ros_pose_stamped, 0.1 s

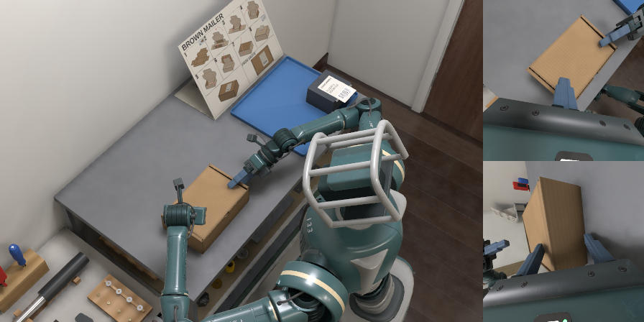R 427 -119 55, 44 72 -55, 0 -61 -80, 78. L 465 89 155, 20 -54 -82, -93 -37 1, 0. Base. Camera -82 859 1666, 27 -53 -80, -88 -47 2
right_pose: {position: {x: 0.4266, y: -0.1189, z: 0.0552}, orientation: {x: -0.874, y: 0.101, z: -0.199, w: 0.432}}
right_gripper: {position: 0.0779}
left_pose: {position: {x: 0.4652, y: 0.0895, z: 0.1545}, orientation: {x: 0.791, y: -0.533, z: 0.247, w: 0.174}}
left_gripper: {position: 0.0000}
base: {forward: 0.0000, left: 0.0000, turn_left: 0.000}

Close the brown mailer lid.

right_pose: {position: {x: 0.4266, y: -0.1194, z: 0.0488}, orientation: {x: -0.877, y: 0.099, z: -0.198, w: 0.426}}
right_gripper: {position: 0.0761}
left_pose: {position: {x: 0.4956, y: 0.0846, z: 0.1468}, orientation: {x: 0.698, y: -0.624, z: 0.261, w: 0.235}}
base: {forward: -0.0001, left: 0.0000, turn_left: 0.000}
